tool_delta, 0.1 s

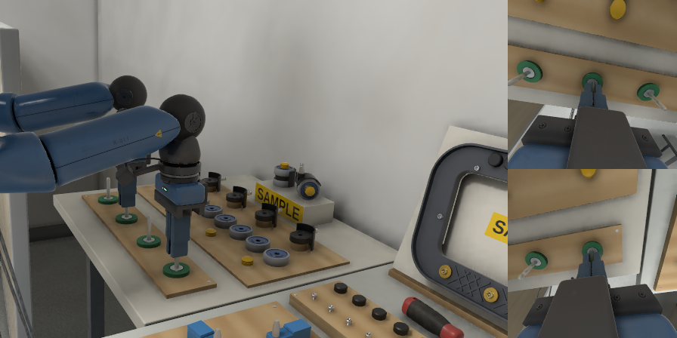R -105 370 806, 0 100 0, 53 0 -85, 7. L -242 369 1027, 0 100 0, 53 0 -85, 6. Base. Camera 417, 2 27 96, 100 -7 0

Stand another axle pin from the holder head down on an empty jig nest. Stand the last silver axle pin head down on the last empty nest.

R500500500500500500514 L500500500500500500514 B500500500
